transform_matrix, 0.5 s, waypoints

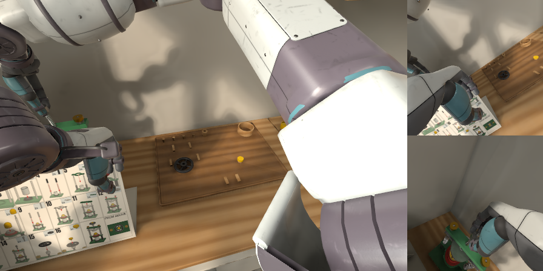R 841 -132 345, 1 5 -100, 96 -27 -1, 18, tips 21 39 153, 33 77 154, 9 79 154. L 498 -134 296, 0 0 -100, -76 65 0, 36, tips 22 -30 153, 33 -86 155, 9 -86 154. Base. Head -52 42. Camera 180 -67 639, 46 -59 -66, -79 -62 0
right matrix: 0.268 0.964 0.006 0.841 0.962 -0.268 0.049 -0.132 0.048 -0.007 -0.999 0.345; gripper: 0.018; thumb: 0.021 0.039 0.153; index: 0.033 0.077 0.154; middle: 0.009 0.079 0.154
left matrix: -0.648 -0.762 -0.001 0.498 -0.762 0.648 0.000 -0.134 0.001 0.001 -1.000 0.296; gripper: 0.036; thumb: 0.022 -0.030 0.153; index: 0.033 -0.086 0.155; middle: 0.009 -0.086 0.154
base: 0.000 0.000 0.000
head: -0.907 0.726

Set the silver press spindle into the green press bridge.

right matrix: 0.976 0.220 0.006 0.842 0.219 -0.975 0.038 -0.129 0.014 -0.036 -0.999 0.344; gripper: 0.003; thumb: 0.024 0.060 0.147; index: 0.032 0.066 0.150; middle: 0.009 0.067 0.150
left matrix: -0.648 -0.762 -0.001 0.499 -0.762 0.648 -0.001 -0.133 0.002 0.000 -1.000 0.296
